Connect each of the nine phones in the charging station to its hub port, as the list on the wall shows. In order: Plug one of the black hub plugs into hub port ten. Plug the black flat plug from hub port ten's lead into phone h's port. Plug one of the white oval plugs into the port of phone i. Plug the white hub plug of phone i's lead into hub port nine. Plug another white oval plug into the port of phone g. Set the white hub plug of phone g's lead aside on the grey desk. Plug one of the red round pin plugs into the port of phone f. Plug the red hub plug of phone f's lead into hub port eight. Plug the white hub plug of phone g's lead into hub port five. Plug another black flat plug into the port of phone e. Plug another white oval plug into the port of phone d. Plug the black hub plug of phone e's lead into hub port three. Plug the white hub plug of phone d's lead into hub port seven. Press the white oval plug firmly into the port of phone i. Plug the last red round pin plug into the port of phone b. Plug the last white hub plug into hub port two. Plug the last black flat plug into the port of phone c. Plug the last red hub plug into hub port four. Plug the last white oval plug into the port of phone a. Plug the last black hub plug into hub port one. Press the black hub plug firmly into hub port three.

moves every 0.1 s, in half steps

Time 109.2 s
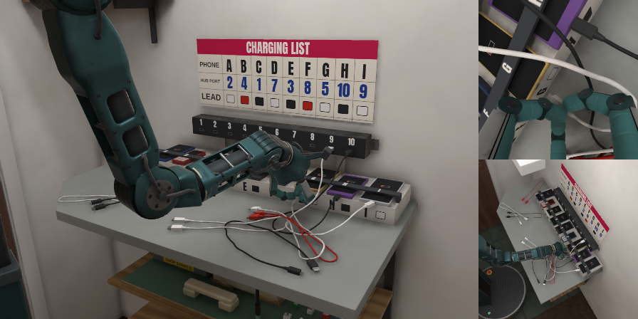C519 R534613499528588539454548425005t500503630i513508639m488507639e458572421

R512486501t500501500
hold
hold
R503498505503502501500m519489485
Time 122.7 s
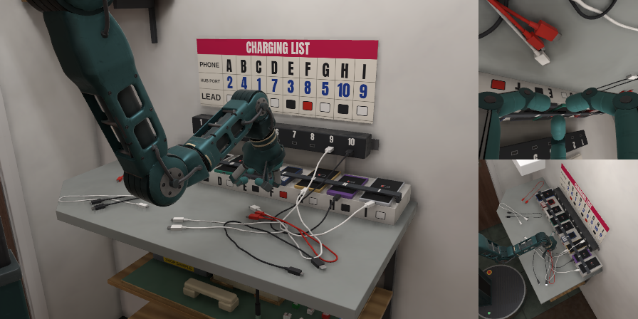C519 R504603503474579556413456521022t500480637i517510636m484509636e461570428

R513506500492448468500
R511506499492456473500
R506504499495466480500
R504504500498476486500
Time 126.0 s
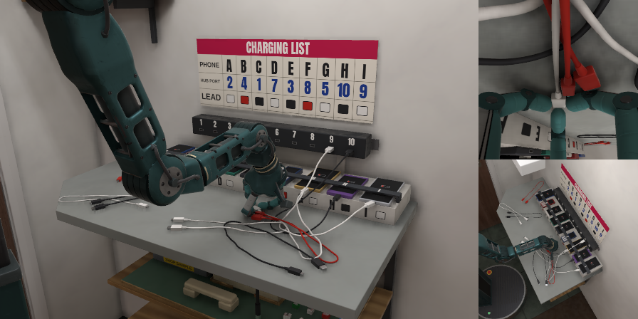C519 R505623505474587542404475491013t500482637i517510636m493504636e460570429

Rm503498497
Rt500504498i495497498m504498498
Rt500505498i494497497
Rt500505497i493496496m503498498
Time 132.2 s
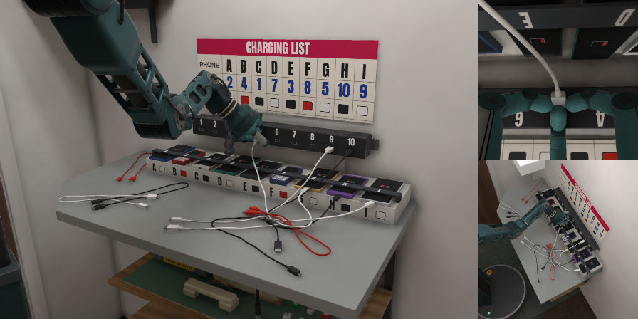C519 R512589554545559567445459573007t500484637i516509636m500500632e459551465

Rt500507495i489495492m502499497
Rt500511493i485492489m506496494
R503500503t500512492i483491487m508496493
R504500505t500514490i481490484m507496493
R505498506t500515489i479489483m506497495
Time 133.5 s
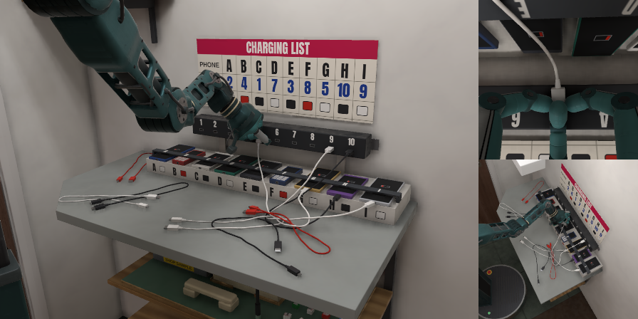C519 R514589556546559567446459573014t500484637i516509636m510494622e460549467

hold
Ri480489483m497502504
hold
hold
R502500504t500514489i482490485m496503505
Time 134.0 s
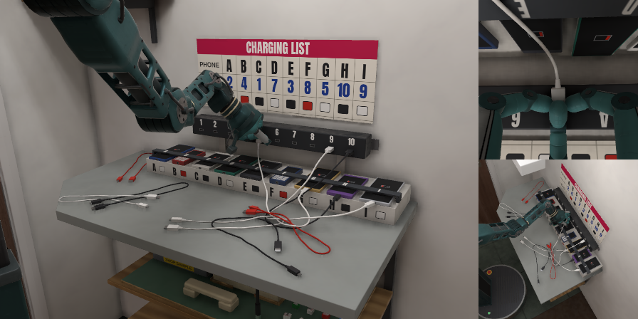C519 R514589556546559567446459573014t500484637i516509636m510494623e460549467

R500500500t500513490i483491487m494503506
R498502496t500512491i484492488m494504506
R494502492i485492488
R492500488t500511492i486492489
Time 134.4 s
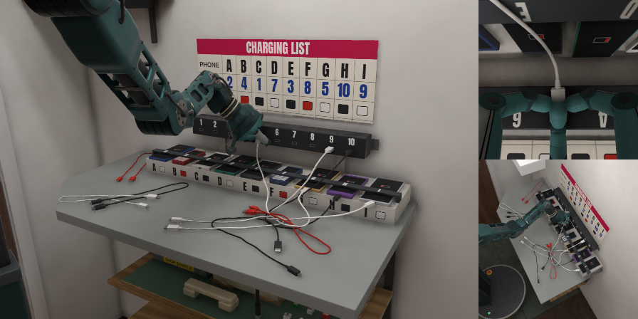C519 R513589555545559567445459573011t500484637i516509636m506496627e459550466

R491500485t500509493i488494491
R490502483t500507495i490495494m497502502
R488502484i490496494m498502501
R488502484i491496494
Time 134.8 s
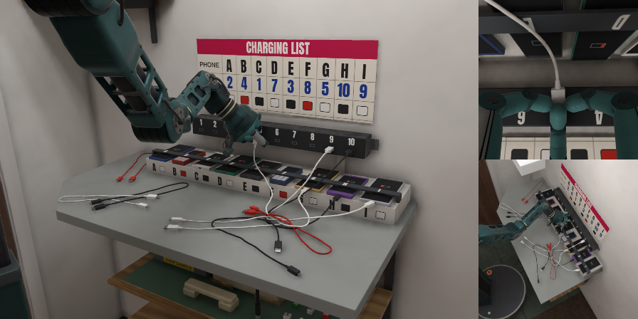C519 R511589552545559567445459573009t500484637i516509636m504498628e458553463

R491502485i491496494m499501499
R494500492t500506495i491497494m500500499
Ri491497494
R500500500t500504497i493499496m494503505
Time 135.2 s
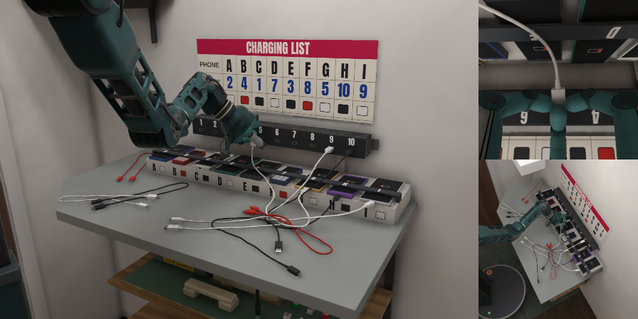C519 R510589550545559567445459573009t500484637i516509636m503498628e457555461

Ri493499497m494503506
R499500498i493499496m495503505
R490494489495494503500t500505497i492498496m500500501
R479486479490484502500t500506496i491498495m503498497
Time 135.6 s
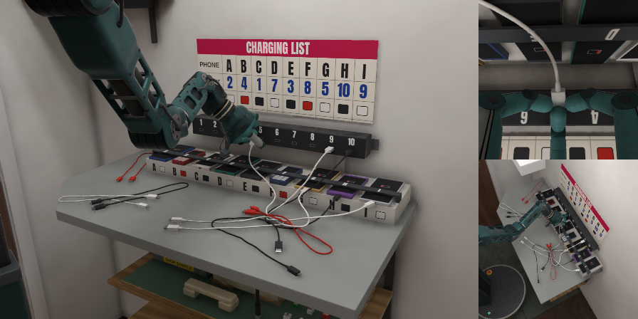C519 R509590549545559567445459573007t500484637i516509636m499501632e457556460

R465478468483472501500i490498495m504498496
R452476458477464502500i490497494m501500499
R442482456474456501500t500505497i491498495m498501502
R437492459473452499500t500506496i490497494m498501502
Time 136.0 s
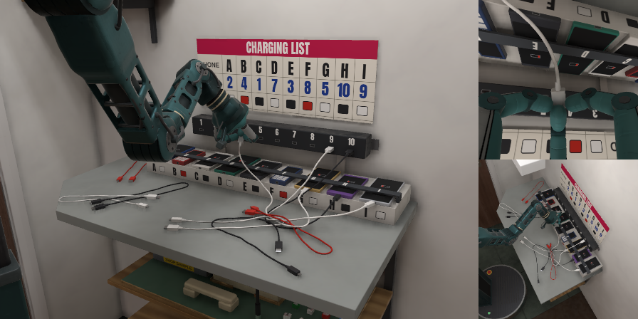C519 R499585541526571565427470562007t500484637i516509637m501499630e455561454

R437506463472450497500t500507495i489497493m500500501
R438518467472450497500t500508495i488496492m502499498
R443532471474450497500t500507496i489497493m501499499
R447540476476448496500t500504498i492499496m498501502
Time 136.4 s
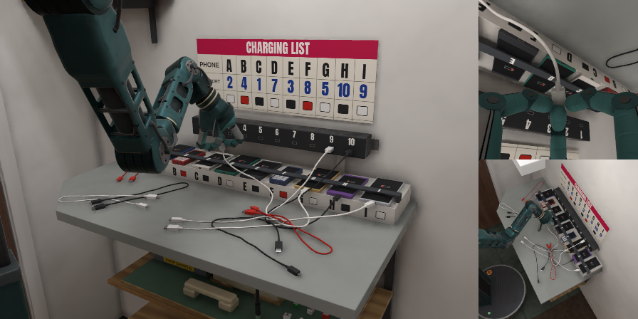C519 R486588534507582557410480540007t500484637i516509636m501499630e452564448

R451546481476448496500i493499496m496502503
R456548485479448497500i493499496
R458554491479450497500i493499496m498501501
R459556492480448496500t500505497i492499496m501500500
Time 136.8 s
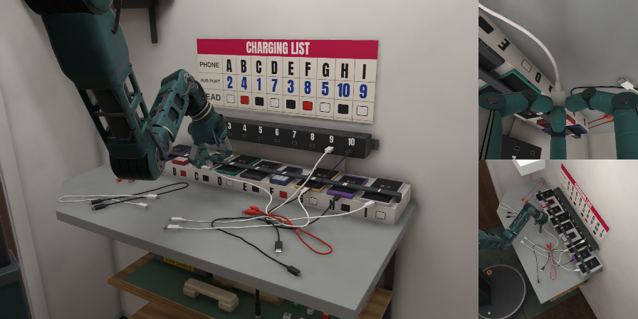C519 R474600529489592539401488500008t500484637i516509637m498501632e450566446

R462558493480448494500t500506496i490498494m502499498
R468558493480450494500i489497494m503498498
R476554496484456494500t500507496i489497494
R481550498489462494500t500508495i488497493m502499499
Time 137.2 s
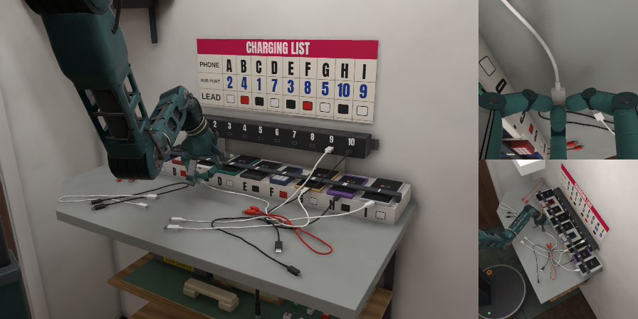C519 R467613527482597519407490466007t500484637i516509637m501499630e449566446

R488544497491470495500t500509494i487496491m502499498
R493534499492480497500i486496491m502499498
R497528499497490499500t500507495i488497493m501500500
R500524500t500504497i491499496m496502504
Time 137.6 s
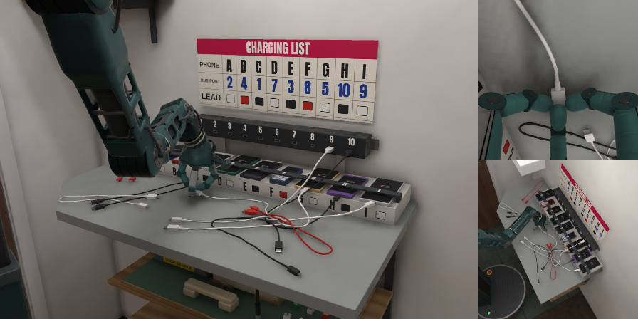C519 R465621527482598511413489451008t500484637i516509637m503498629e449565447

R501518497500500500500t500503497i493499496m495503504
R500510500t500503498i494499497m497502502
Rt500501499i498500499m501499498
R500502500t500500501i501500500m503498497
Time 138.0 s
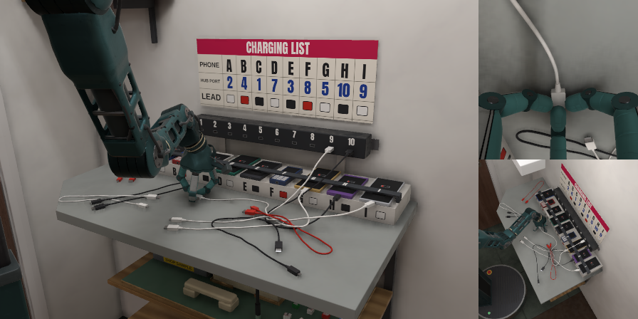C519 R465623527482598511413489451007t500484637i516509636m499501632e449565447

Rt500499500i501501500m502499497
Rt500498500i502501500m500500499
Rt500497500i503502500m498501500
Rt500494500i505503500m493504502
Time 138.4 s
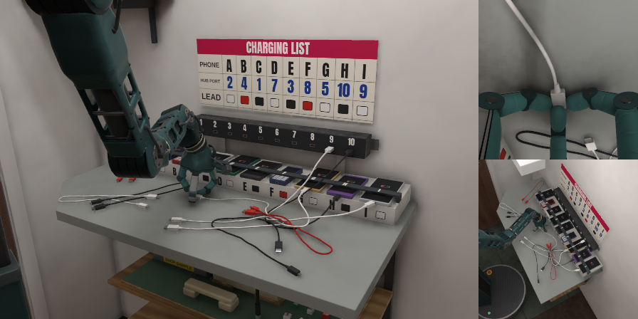C519 R465624527482598511413489451009t500482637i518510636m501500629e449565447

Rt500496500m485508505
Rt500499499i502501500m485509505
Ri499499500m488507505
Ri497498500m493504503
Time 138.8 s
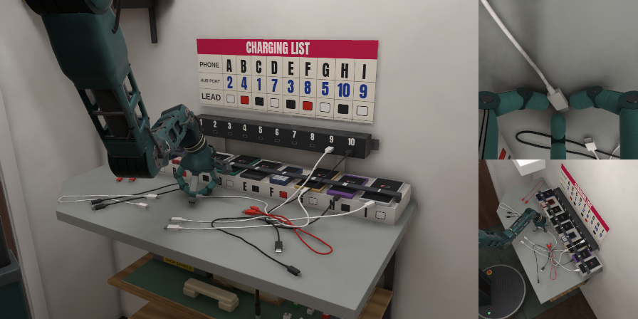C519 R465624527482598511413489451024t500478637i521512636m487507634e449565447

hold
R500498500m498501501
R500496500
R500496500
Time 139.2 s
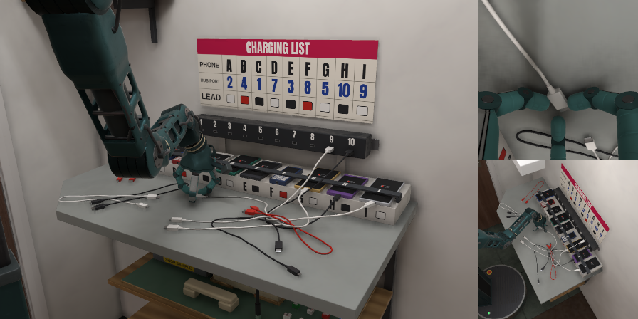C519 R465623527482598511413489451025t500479636i518511636m483510636e449565447

R500496500
R500494500
hold
hold
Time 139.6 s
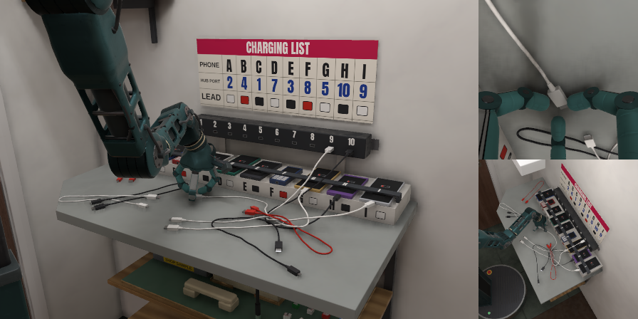C519 R465622527482598511413489451025t500479636i518511636m482510636e449565447

hold
R503490501
R504480500
R504468500
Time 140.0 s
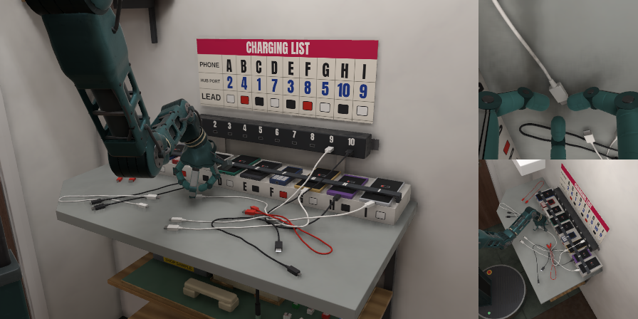C519 R465619527482598511413489451025t500479636i518510636m482510636e449565447

R505462497t500497500i502501500m497502500
R515466489496506500500t500492500i507504500m492505500
R529474478491512500500t500487503i512507504m488507504
R548472465488520499500t500486508i514508510m485509511
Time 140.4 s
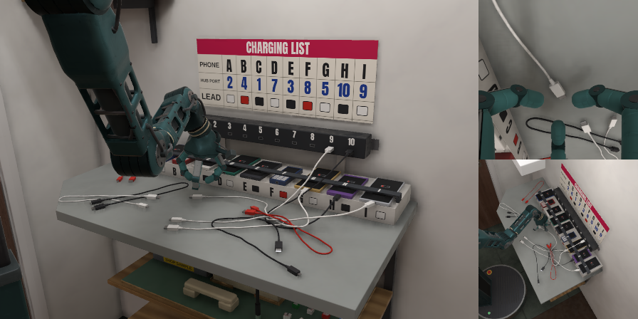C519 R470612523483598508410488457044t500469638i526515638m474515638e450565447

R562466454484526499500t500483515i516509515m487507514
R573466444480530500500t500488513
R578470440480532500500m494503507
R579478437480534500500
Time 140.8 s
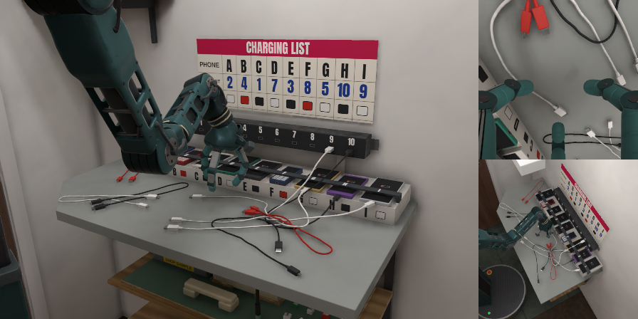C519 R486606511484599499403484481073t500455653i540523652m462522652e456564448

R577488438478534501500
R565508446478534501500
R549524458483530501500
R527534477489522501500
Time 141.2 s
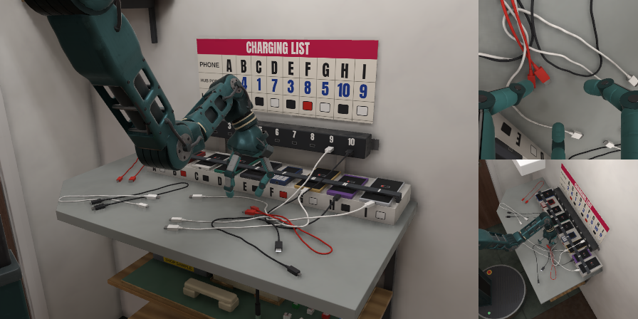C519 R498608500481598490402481506074t500455653i540523652m460523653e463562449

R509534491493512499500
R502520499
R498506501
hold
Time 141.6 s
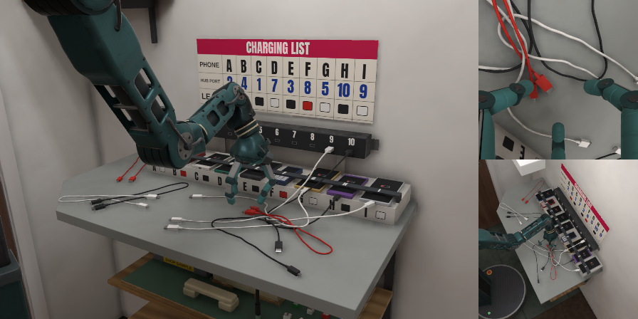C519 R499612500481598489402482510074t500455653i540523652m460523653e463561449

hold
R499512498
R497522495
R496524495
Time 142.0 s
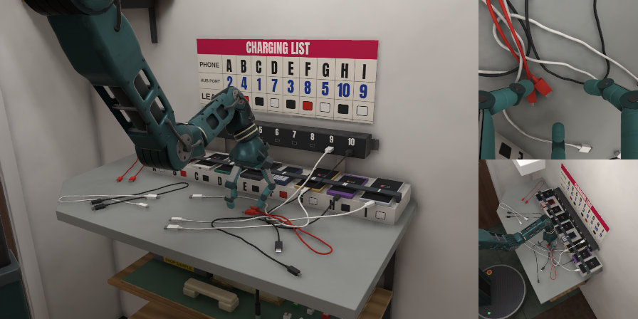C519 R498615499481598489402482510074t500455653i540523652m460523653e463562449

R499520498
R500514500
R500510500
R499506503t500499500
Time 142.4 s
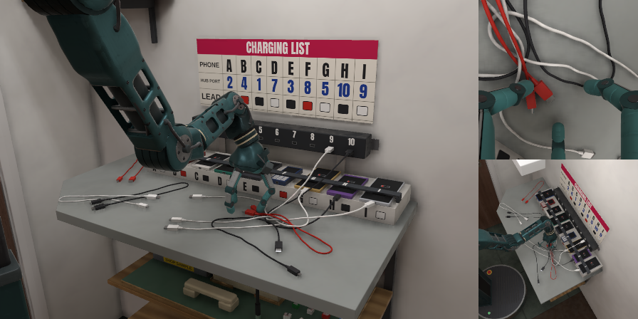C519 R498617499481598489402482510074t500455652i540523652m460523653e462562448

R497502503
R493500510
R491502513
R488502517
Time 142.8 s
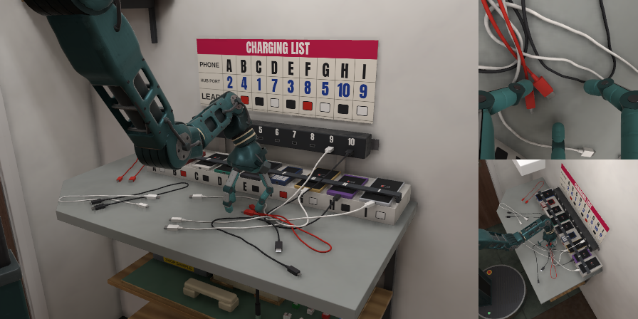C519 R497618501482598489402483510075t500454652i540523652m460523653e462562449

R487502519
R483500516
R480500514
R477500513
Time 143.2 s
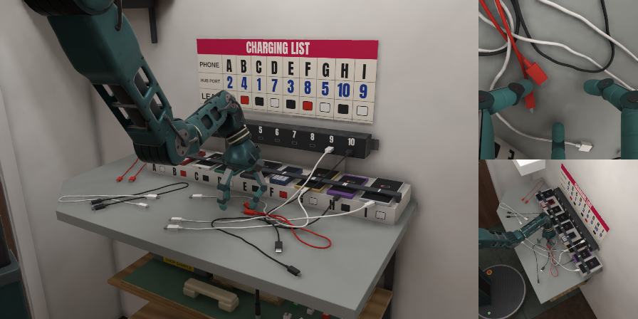C519 R493618504482598489402483510075t500454652i540523652m460523653e461561452

R475500514
R469500514
R463500515
R459502512t500501500
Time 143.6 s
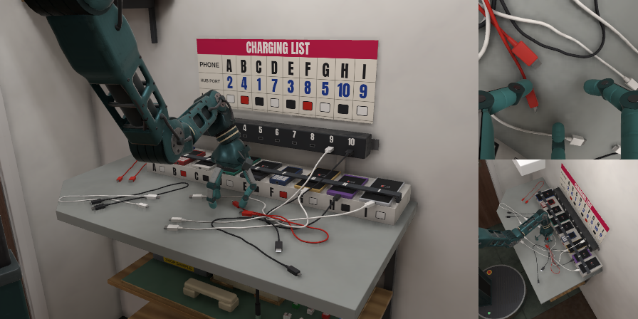C519 R486617507482598489402483510075t500454652i540523652m460523653e458560453

R461502511
R475500507
hold
R500492500
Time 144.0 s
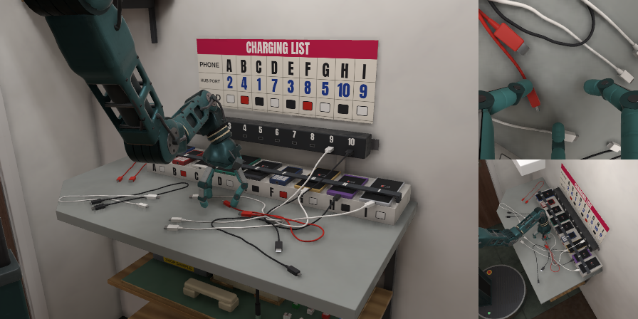C519 R482617509482598489402483510075t500454652i540523652m460523653e456560454

R504486498t500501500
R504488500
hold
hold
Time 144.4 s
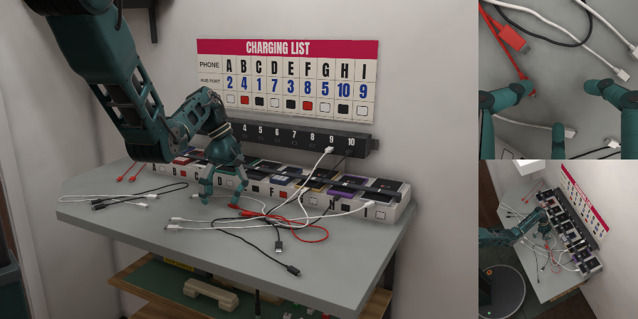C519 R482615509481598489402482510074t500455652i540523652m460523653e456560454

hold
R500500500
hold
hold
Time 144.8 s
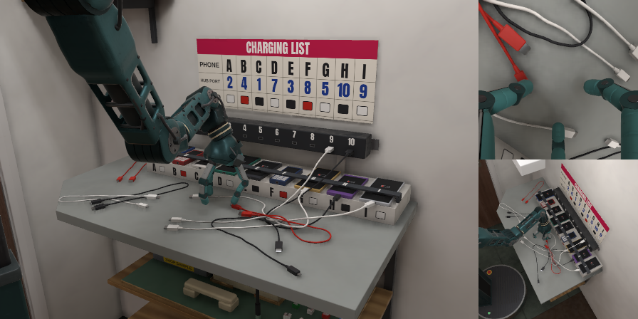C519 R482615509481598489402482510074t500455652i540523652m460523653e456560454

hold
hold
hold
hold
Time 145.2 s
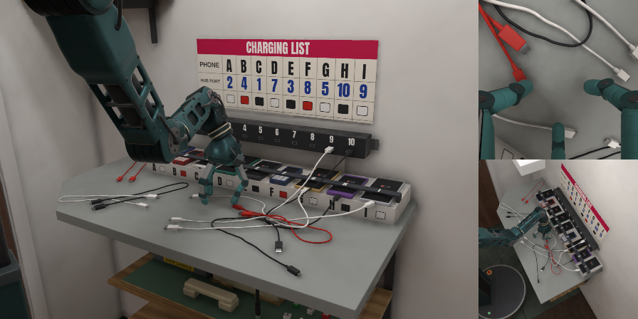C519 R482615509481598489402482510074t500455652i540523652m460523653e456560454

R523498483
R543498469
R535506475
R513514490
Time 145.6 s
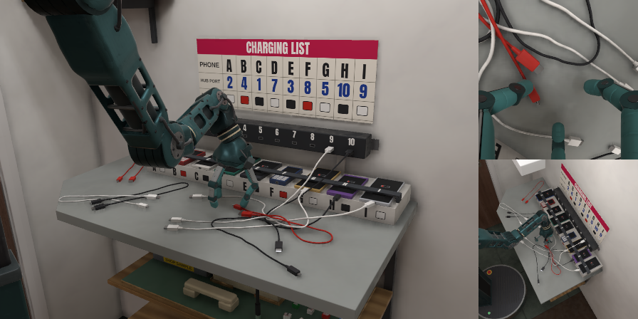C519 R488616504481598489402482510074t500455652i540523652m460523653e459562451

R500514500
R498510501
R497504503
R495504503
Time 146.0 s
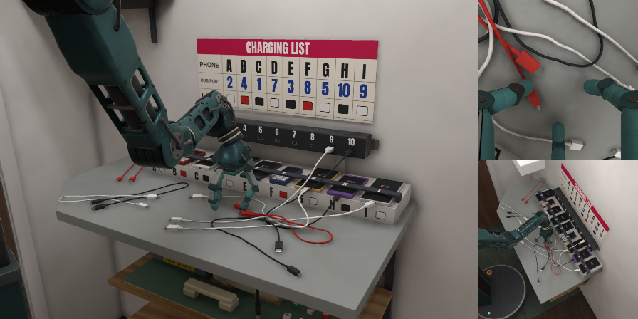C519 R488617504482598489402483510074t500455652i540523652m460523653e459562451

R490504507
R485502511
R477502517
R471504522
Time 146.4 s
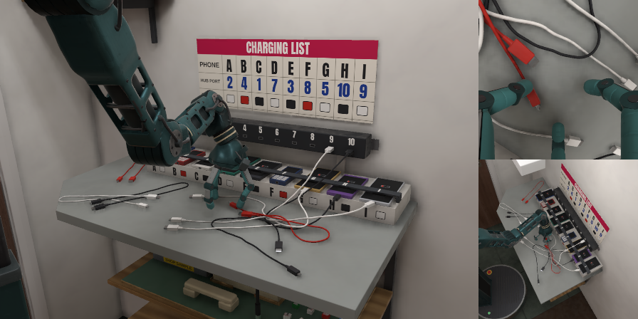C519 R486617506482598489402483510075t500454652i540523652m460523653e458561452

R463504526
R461502525
R470502516
R487502506
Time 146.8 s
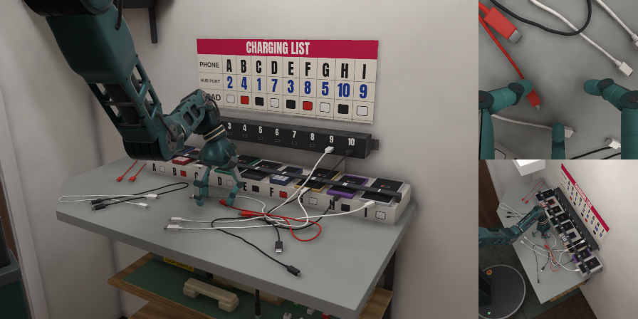C519 R479617511482598489402483510075t500454652i540523652m460523653e455560455

R498494501
R502488499
R502490499
hold
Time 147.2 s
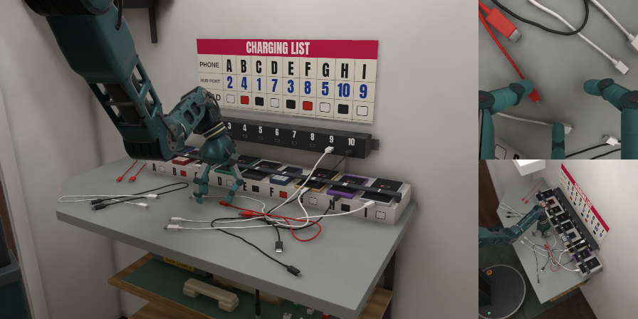C519 R479616511481598489402482510074t500455652i540523652m460523653e455560455

hold
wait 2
R500486500
R502474499501504502500t500503497i496498496m503498497
R504478498505512506500t500507492i491495489m508496490
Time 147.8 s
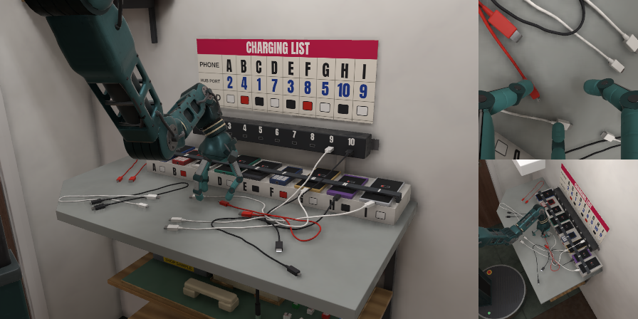C519 R479613511481598489402482511073t500456652i539522651m461522652e455559455

R507488497510524511500t500511487i489493485m510494485
R513492494515538517500t500511487i490494488m510494487
R517492494519550522500t500510491i491495494m509495492
R519492493523556525500i491495498m509495497
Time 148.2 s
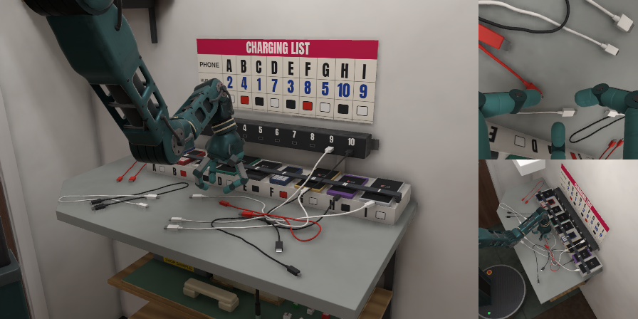C519 R481611511469595507411468533044t500469637i526515637m474515637e460561452

R519492493523560527500t500504499m509495499
R519492493524562528500t500503500m505497500
R520494491522562529500t500505500i496498500m504497500
R520496491520562528500t500506500
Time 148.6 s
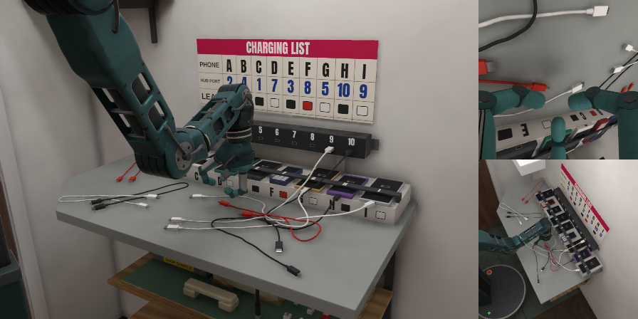C519 R485609510461583540443444560029t500474636i519511636m481511637e464565443

R518498492517560527500
R517498490516562530500t500504500
R518498487512562532500t500500499i498499499m503498499
R518498487510562531500t500503498i494497497m506497497
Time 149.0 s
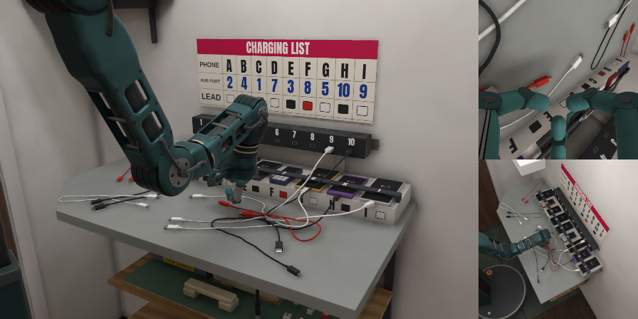C519 R488608509467570563482430569023t500479636i517510636m483510636e463568433

R518496487508562532500t500500499i499499500m501500500
R517496485505562535500t500501501i501501501m498501501
R517496484502562537500
R517496484500558538500
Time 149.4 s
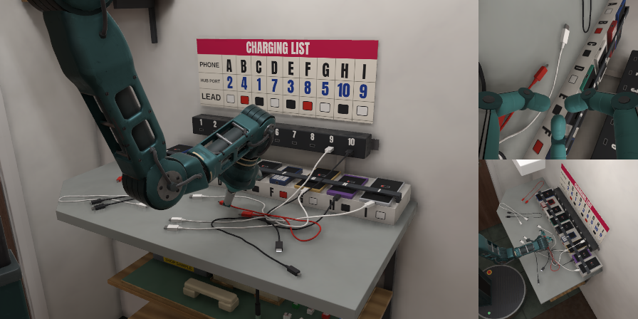C519 R493607506487561579538430560021t500480636i516509636m484509636e461571426

R518496483499558540500
R520496482495558542500
R520496482493556543500
R520498482492554545500
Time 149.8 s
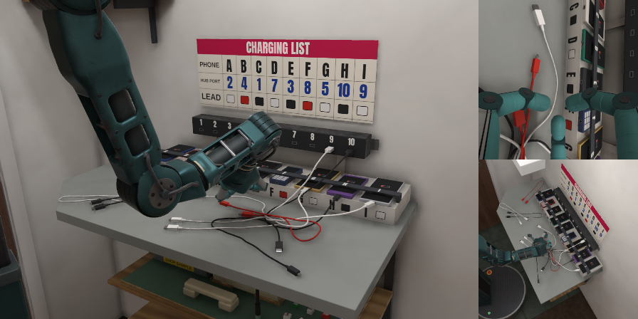C519 R498606502503562579578450536022t500480636i516509636m483510636e459572422

R520498482491554546500
R522498481489552547500
R522500481489550547500
R525500482489550547500
